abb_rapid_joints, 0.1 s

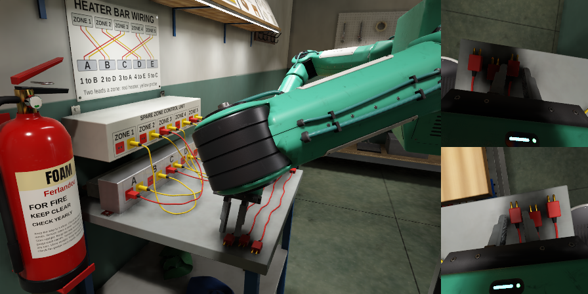R joints 85 35 -121 112 -112 91 -5, 465 -253 29, -1 -50 -86, -100 0 0, 27. L joints 69 39 -101 112 58 -104 167, 468 243 28, 1 49 -87, 100 -2 0, 27. Torso joints 677. Base. Camera 272 812 424, 35 -89 -30, -93 -38 3
T_ROB_R: MoveAbsJ [85.2,34.7,-121.3,112.1,-111.5,90.5,-5.4], vmax, fine, tool0;
T_ROB_R: g_MoveTo 26.8;
T_ROB_L: MoveAbsJ [68.9,38.6,-100.8,111.9,58.2,-103.6,167.0], vmax, fine, tool0;
T_ROB_L: g_MoveTo 26.8;
Set_torso [677.1];
Set_base [0.0,0.0,0.0];

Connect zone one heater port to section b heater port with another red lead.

T_ROB_R: MoveAbsJ [84.2,34.5,-121.7,111.1,-112.5,89.6,-5.7], vmax, fine, tool0;
T_ROB_L: MoveAbsJ [68.1,38.4,-101.2,110.6,57.1,-102.7,166.5], vmax, fine, tool0;
Set_base [-0.2,0.0,0.0];
